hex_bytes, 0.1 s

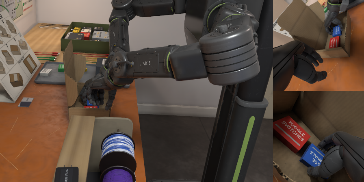R -124 545 1044, -1 100 0, -98 -1 -18, 41, tips 13 12 104, 18 65 105, 4 65 105, -11 65 102, -23 62 92. L -63 433 820, -6 100 7, 68 9 -73, 20, tips 12 -23 104, 18 -55 105, 3 -56 105, -11 -56 102, -23 -58 91. Base. Camera 563, 4 42 91, 100 -9 0

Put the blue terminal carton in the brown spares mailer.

800800800800800800AD780D7A680D80083380080081A800800800800800800800800800800800800800BFB800800800800800800800800800800800800800800800800800800
